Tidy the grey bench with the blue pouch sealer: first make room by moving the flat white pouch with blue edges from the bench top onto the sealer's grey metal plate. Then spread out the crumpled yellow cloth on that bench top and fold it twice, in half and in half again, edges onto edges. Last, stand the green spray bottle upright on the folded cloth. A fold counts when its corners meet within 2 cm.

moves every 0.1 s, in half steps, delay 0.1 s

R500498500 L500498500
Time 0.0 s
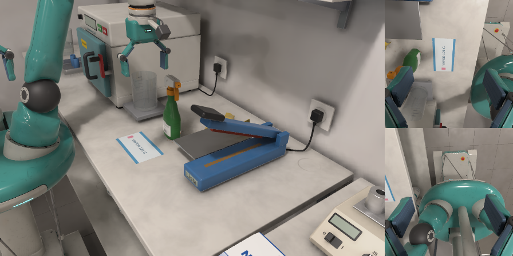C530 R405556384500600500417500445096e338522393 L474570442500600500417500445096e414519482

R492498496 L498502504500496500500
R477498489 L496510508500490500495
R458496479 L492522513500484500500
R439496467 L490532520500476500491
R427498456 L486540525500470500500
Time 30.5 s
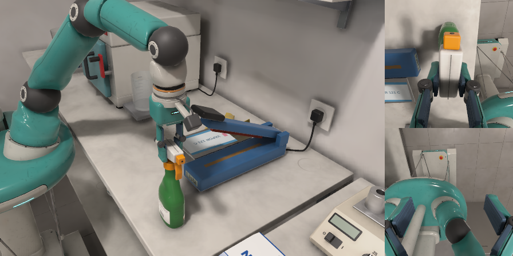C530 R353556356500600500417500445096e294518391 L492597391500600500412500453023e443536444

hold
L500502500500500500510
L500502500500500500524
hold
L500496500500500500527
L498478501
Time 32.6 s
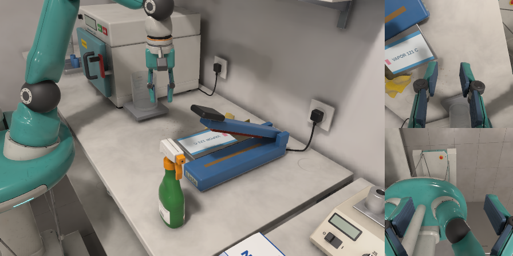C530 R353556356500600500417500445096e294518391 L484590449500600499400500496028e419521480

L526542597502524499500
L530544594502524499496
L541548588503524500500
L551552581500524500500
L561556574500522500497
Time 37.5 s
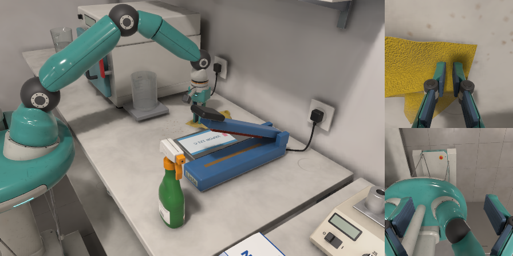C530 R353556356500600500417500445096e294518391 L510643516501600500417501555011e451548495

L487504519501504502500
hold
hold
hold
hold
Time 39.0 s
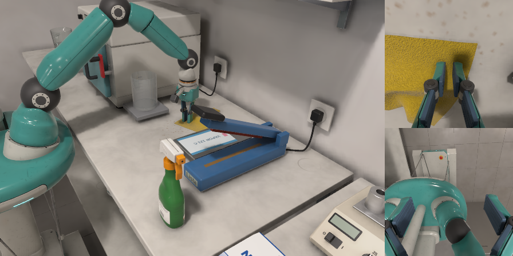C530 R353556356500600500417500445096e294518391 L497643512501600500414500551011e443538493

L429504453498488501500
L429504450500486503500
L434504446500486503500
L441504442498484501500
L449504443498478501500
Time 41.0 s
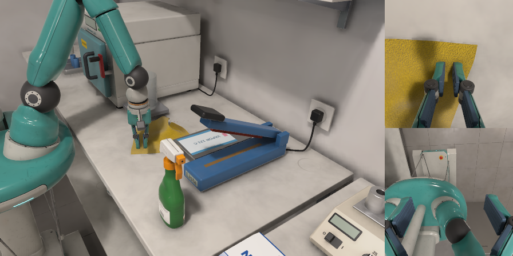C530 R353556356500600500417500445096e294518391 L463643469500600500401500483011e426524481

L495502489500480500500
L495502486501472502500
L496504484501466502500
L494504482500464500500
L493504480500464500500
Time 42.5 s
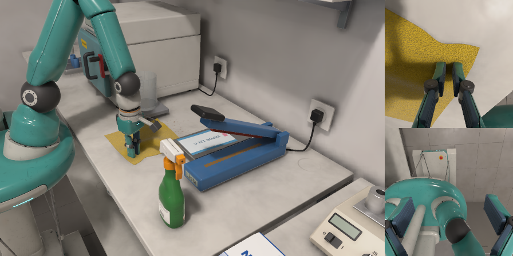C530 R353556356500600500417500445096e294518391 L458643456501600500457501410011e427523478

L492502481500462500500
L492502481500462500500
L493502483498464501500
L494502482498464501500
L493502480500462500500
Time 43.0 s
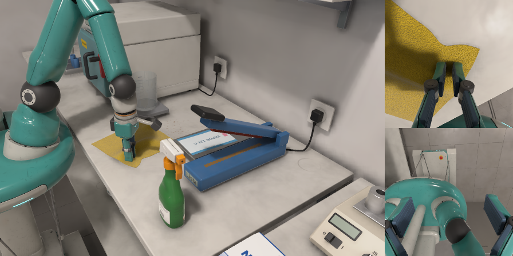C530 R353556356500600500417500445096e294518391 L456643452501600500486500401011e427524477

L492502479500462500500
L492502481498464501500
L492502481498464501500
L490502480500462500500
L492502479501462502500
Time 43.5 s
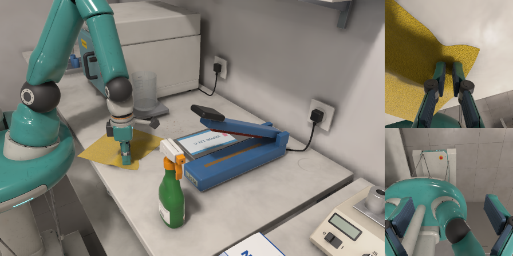C530 R353556356500600500417500445096e294518391 L454643446501600500520500402011e428524475

L492502479500462503500
L490502480498462501500
L490502480500464500500
L490502480500464500500
L492502479500464500500
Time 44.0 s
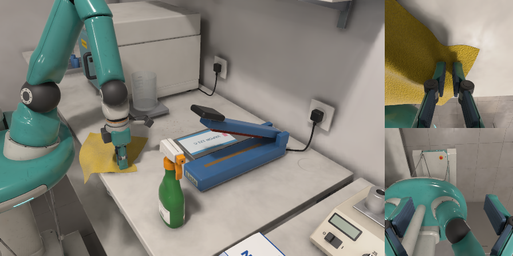C530 R353556356500600500417500445096e294518391 L451643441500600501552501414011e430524473

L490502480498462501500
L490502480498462501500
L490502480500464500500
L492502479500464500500
L492502479500462500500
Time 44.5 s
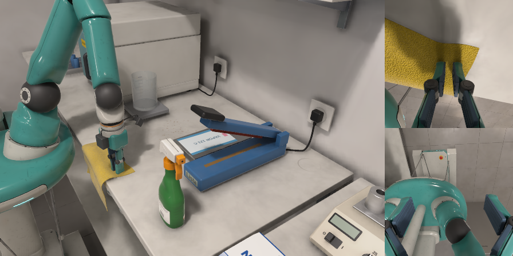C530 R353556356500600500417500445096e294518391 L449643436500600501577500437011e431524470

L490502480498462501500
L490502480498464501500
L492504481500464500500
L492504481500464500500
L492502481500468500500
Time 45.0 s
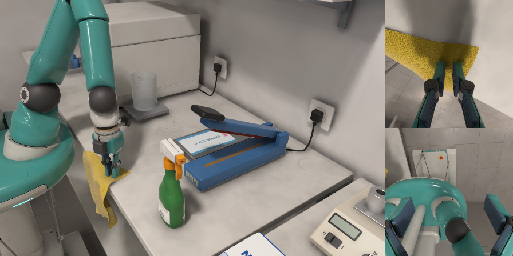C530 R353556356500600500417500445096e294518391 L446643430500600501595500469011e431525467

L495502486498476501500
L497504492498484501500
L498504494
L499502496500496500500
hold
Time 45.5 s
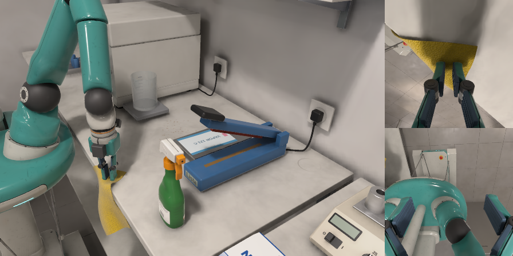C530 R353556356500600500417500445096e294518391 L445643428500600500598500482011e432525465

hold
hold
hold
hold
hold
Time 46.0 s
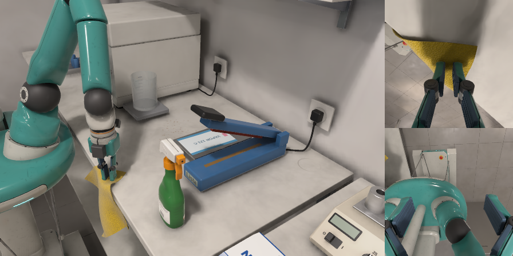C530 R353556356500600500417500445096e294518391 L445643428500600501598500482011e432525465

hold
hold
hold
hold
hold
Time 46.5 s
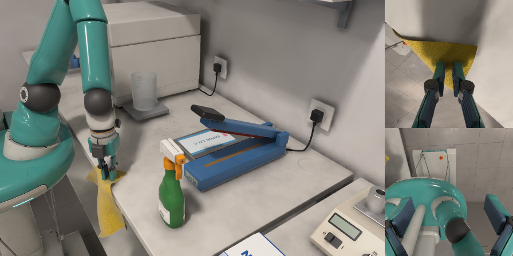C530 R353556356500600500417500445096e294518391 L445643428500600501598500482011e432525465

L511502512500498500500
L523502525500494500500
L538502539500488500500
L548504549500484500500
L551502557500482500500
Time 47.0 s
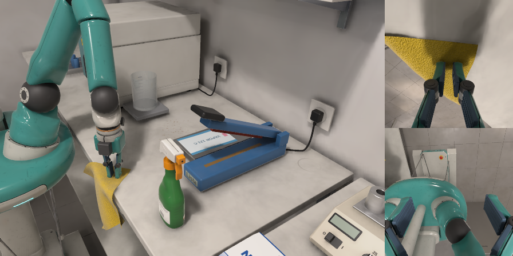C530 R353556356500600500417500445096e294518391 L452643435499600500599501490011e432525470

L552502561500482500500
L551502564502482499500
L549502565502484499500
L547502565502486499500
L545502566502486499500
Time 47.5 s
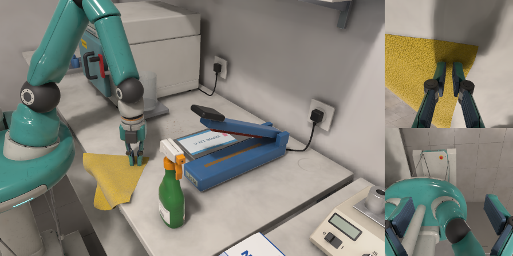C530 R353556356500600500417500445096e294518391 L464643449499600500600501504011e432526476

L545502569502484499500
L545504569502484499500
L542504568500484500500
L542502568500484500500
L541502567502486499500
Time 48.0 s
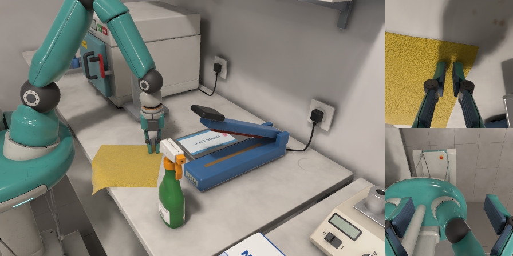C530 R353556356500600500417500445096e294518391 L477643467499600499598501520011e435528480

L540504562502486499500
L533504553503488500500
L524504540503492500500
L512502521
L504502509
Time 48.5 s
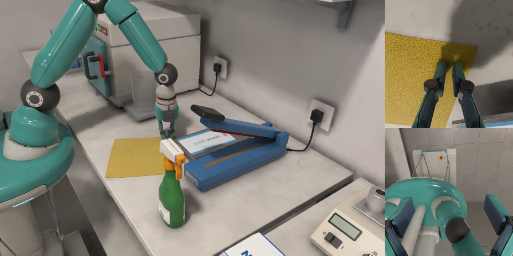C530 R353556356500600500417500445096e294518391 L484643478499600500596501528011e437531483

hold
hold
L499486498500500500506
L495472494500502500515
L488470487500512500500
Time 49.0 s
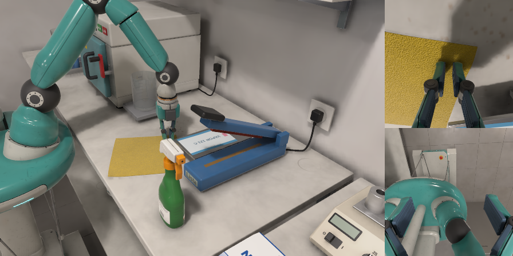C530 R354556356500600500417500445096e294518391 L484641478500600500596500528011e435529482

L482478478500526500524
L476488470500534500500
L473494465500536500515
L470496462500538500500
L469498461498538501513
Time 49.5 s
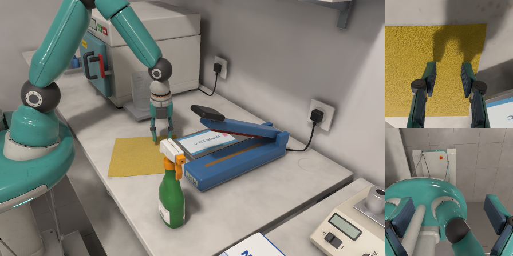C530 R353556356500600500417500445096e294518391 L478637471500600501600500502044e430526481

L470498462498538501500
L470498462500538500514
L470498462500536500500
L473500465498534501506
L481512477498524501500
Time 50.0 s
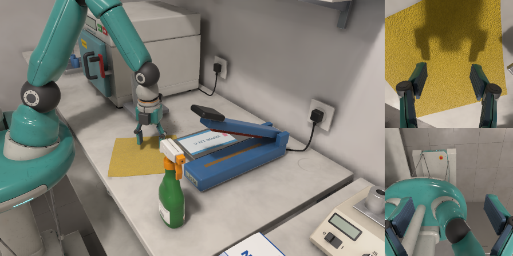C530 R353556356500600500417500445096e294518391 L469638460500600501593500464064e428524479

L489526488500512500500
L495532496500504500500
L499528498
L500516500
hold
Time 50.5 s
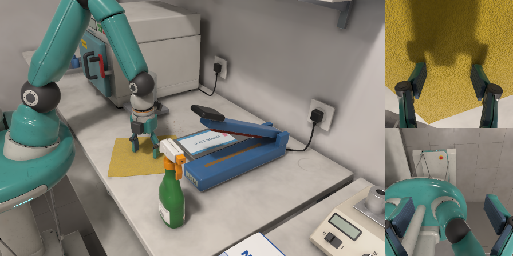C530 R353556356500600500417500445096e294518391 L468644458500600501591500459065e432526478

hold
hold
L498502497500506500500
L495502494500512500500
L493502487498520501500
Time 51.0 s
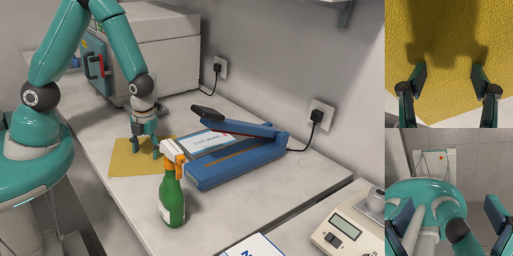C530 R353556356500600500417500445096e294518391 L468644458500600500590500456065e432526478

L493504483498526501500
L492504479500532500500
L491502477501534502500
L491502477501536502500
L491504477500536500500
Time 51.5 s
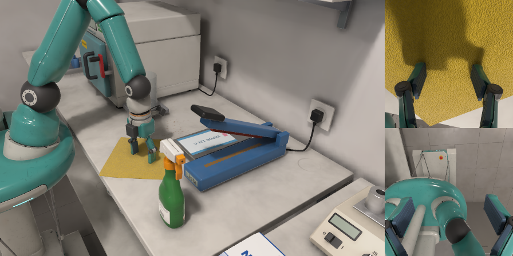C530 R353556356500600500417500445096e294518391 L466644453500600501575500434065e433526476

L491502477498536501500
L491502477498536501500
L492504476500536500500
L491502477500536500500
L491502477498536501500
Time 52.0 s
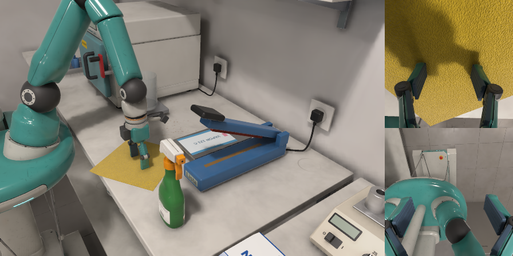C530 R353556356500600500417500445096e294518391 L463644447501600501549500413065e433526474

L491504477498536501500
L491502477500536500500
L491502477500536500500
L491504477501534502500
L492502479501530502500
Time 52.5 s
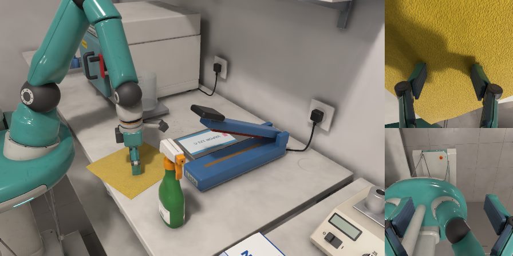C530 R353556356500600500417500445096e294518391 L461644441501600500518500402065e434527471

L494502485498522501500
L496502491498516501500
hold
hold
hold
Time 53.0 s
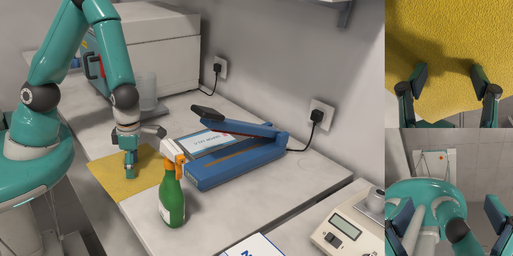C530 R353556356500600500417500445096e294518391 L460644438500600501504501400064e434527470

L496488498500504500504
L494472495500510500506
L489464491502516496500
L485466489506520491503
L482476488511526487500
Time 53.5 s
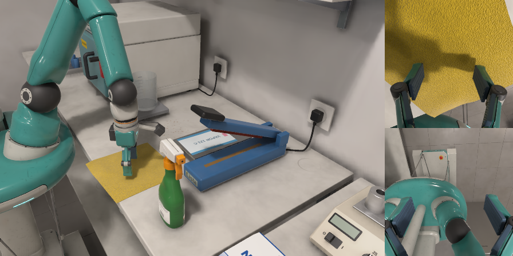C530 R353556356500600500417500445096e294518391 L458639437502600502495502400072e429524472

L483482487514528485500
L481484487516528484500
L479484485517528486500
L478486484518528487500
L479488485518528487503
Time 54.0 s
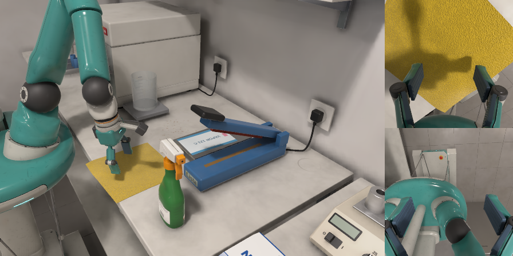C530 R353556356500600500417500445096e294518391 L452634433520597514468520407072e426522468

L479490485518528487500
L478492486519526489500
L477494485521524488500
L477496482522524486500
L474500481522522486500
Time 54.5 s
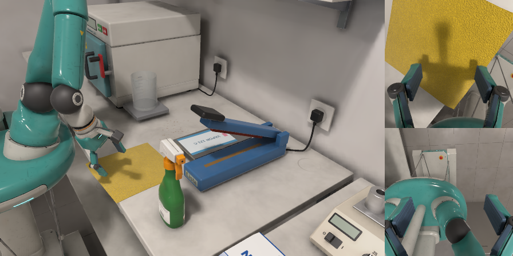C530 R353556356500600500417500445096e294518391 L447632429535591523452539421075e426522458

L472502481524520485500
L473504480526520484500
L473508480527518486500
L472510481527516486500
L472510481527516486500
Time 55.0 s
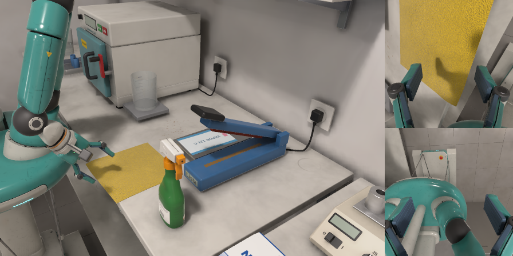C530 R353556356500600500417500445096e294518391 L439634424553577535447562443075e422527434

L474508481526516489500
L477508485525512490500
L482506488519510492500
L489502491514506495500
L495500496
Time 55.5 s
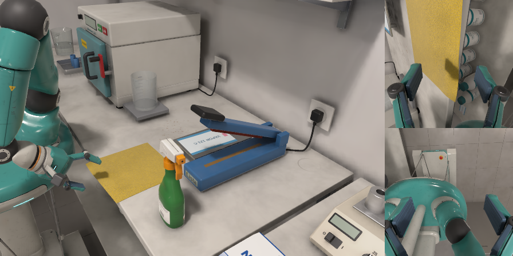C530 R353556356500600500417500445096e294518391 L433637419565562543449578464076e414535416

hold
hold
hold
L509508506
L519520513
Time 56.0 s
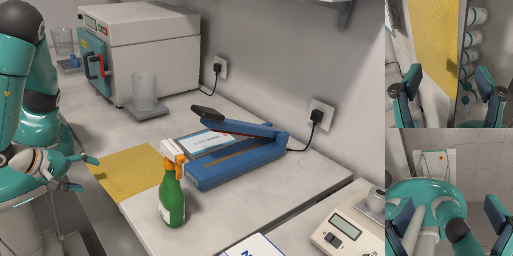C530 R353556356500600500417500445096e294518391 L433637419566562544449579466076e415536416

L528528522
L532532524
L530528521
L523522515500502500476
L510508507
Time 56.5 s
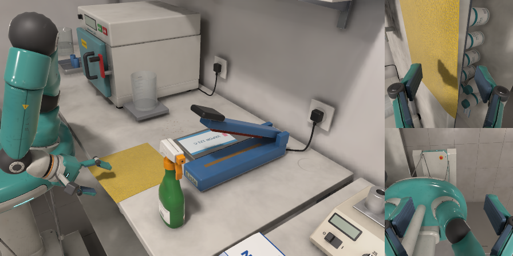C530 R353556356500600500417500445096e294518391 L441645424565562544449579466076e424542413

L497496500500500500460
L491488494500500500460
L491488494500500500460
L492488496500500500464
L495490496500500500468
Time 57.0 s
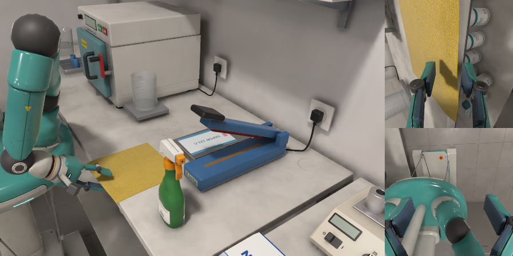C530 R353556356500600500417500445096e294518391 L440644424566562544449579466024e422541414

L497492500
L498494501
hold
hold
hold
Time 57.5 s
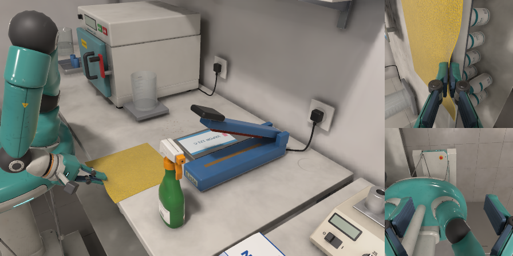C530 R353556356500600500417500445096e294518391 L440643423566561544449579466002e421540414

L501492502495500504500
L504486502491500509500
L507476507489500515500
L509470509486500522500
L513464511483500527500
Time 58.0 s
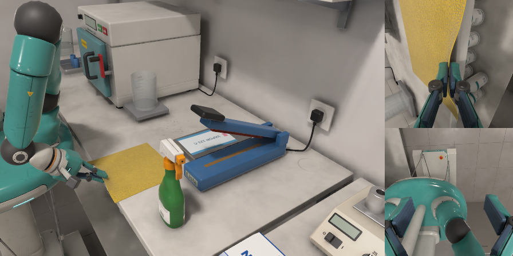C530 R353556356500600500417500445096e294518391 L441639424558572539440570461002e424532427

L515462511479498530500
L520458518478498528500
L525454521478498528500
L528454525479498530500
L531456527481500528500
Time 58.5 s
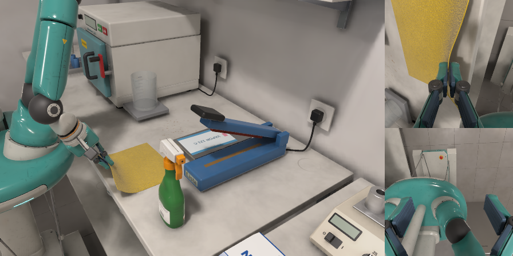C530 R353556356500600500417500445096e294518391 L446629428538589525426545449002e424521463

L534462527481500528500
L537468528479500530500
L539480531479500530500
L543490533480500527500
L543496533480498527500
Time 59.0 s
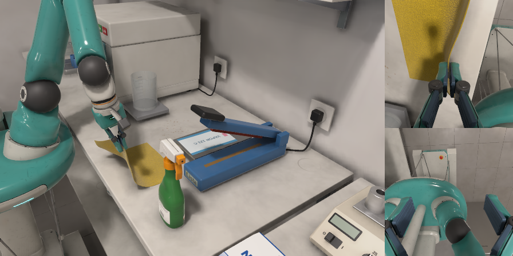C530 R353556356500600500417500445096e294518391 L457621436511599507419513443002e418520479

L542502534481498526500
L543514536485500521500
L546526536491500514500
L546536536494500512500
L542542534493500510500
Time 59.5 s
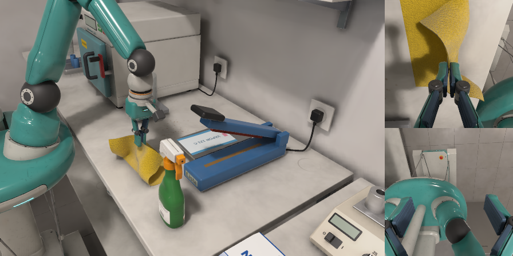C530 R353556356500600500417500445096e294518391 L469625445491599494420489442002e427524477

L537548530494498509500
L533552525496498508500
L526544519496500505500
L518532514497500502500
L506516508498500501500
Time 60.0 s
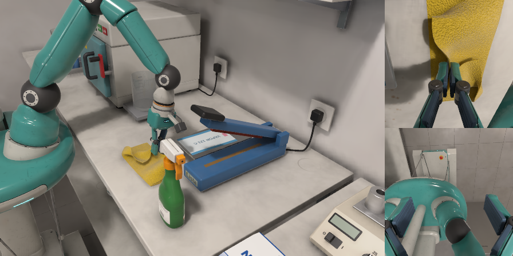C530 R354556356500600500417500445096e294518391 L478638452483598489421480442002e440531476

hold
L500498500
hold
hold
hold
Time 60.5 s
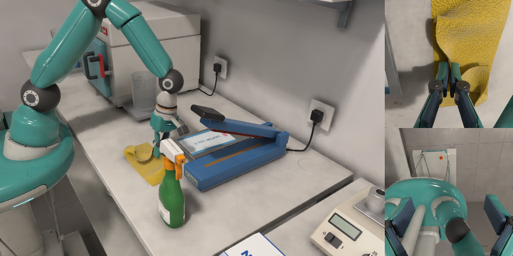C530 R353556356500600500417500445096e294518391 L479640452483598489421480442002e441532476

L500496503500500500513
L501492502500500500525
L503488500500502497500
L503482500503506493533
L504474502506512488500
L507466500507516485518
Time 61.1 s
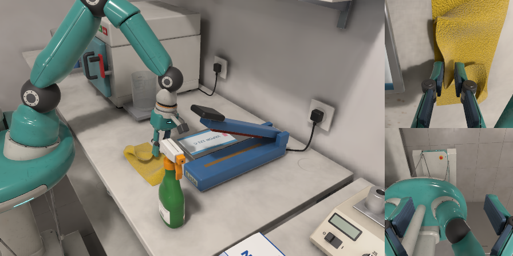C530 R353556356500600500417500445096e294518391 L480637453486599491419483444029e438530476

L506470498508516487500
L502478499506512491500
L500488500
hold
L500498500500500500500
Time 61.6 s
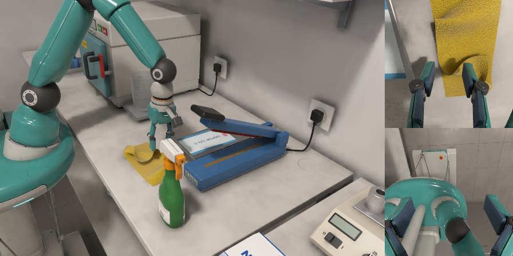C530 R353556356500600500417500445096e294518391 L481632452494600496412493452040e434527477

hold
L500500497
L498502487502502499500
L496506471502506496504
L493514449504510492500
L493520436504512492500
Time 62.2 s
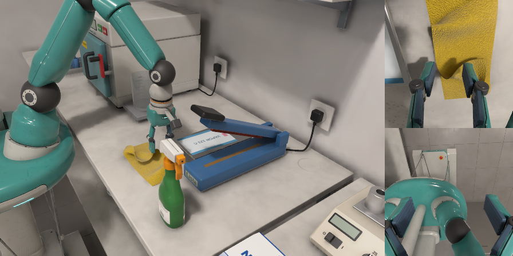C530 R353556356500600500417500445096e294518391 L480633448496600497411496455040e435527474

L493530449504510495500
L496536471502504496500
L499536488
L499528498
L500516503
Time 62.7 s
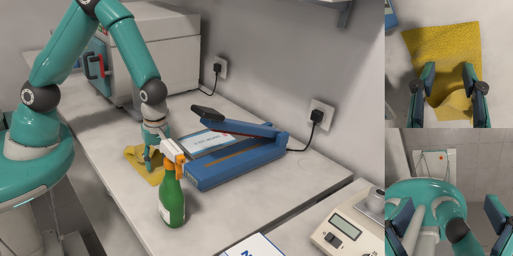C530 R353556356500600500417500445096e294518391 L479643438500600500408500460044e441531469

hold
L498502501
hold
hold
hold
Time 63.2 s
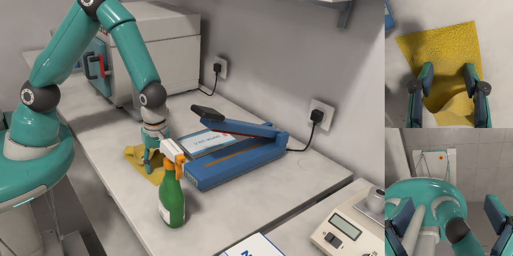C530 R353556356500600500417500445096e294518391 L479643438501600500409501460044e441531469

hold
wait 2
L496502501500496503500
L493502500500488503500
L490502500500480500500
L487502499500472500500
